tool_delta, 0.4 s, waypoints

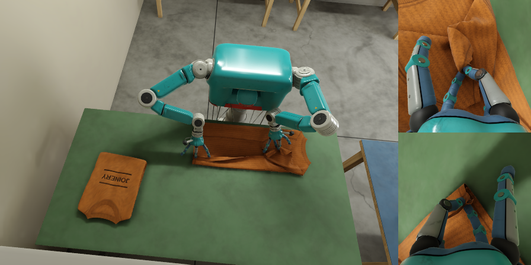R 27 1317 551, -4 79 -61, 6 61 79, 0, tips 0 -8 124, 80 0 120, 0 5 123, -75 0 122. L 503 1310 607, 27 82 -51, 19 -56 -81, 0, tips 0 6 125, 75 0 122, 0 -7 125, -83 0 119. Base. Camera 1353, 3 88 47, 100 -3 0

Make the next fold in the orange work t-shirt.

R500516487500500500501t500534470i504500497m500460455r500500500 L505487492502505502500t500464468i500500500m500543451r498500499 B500500500
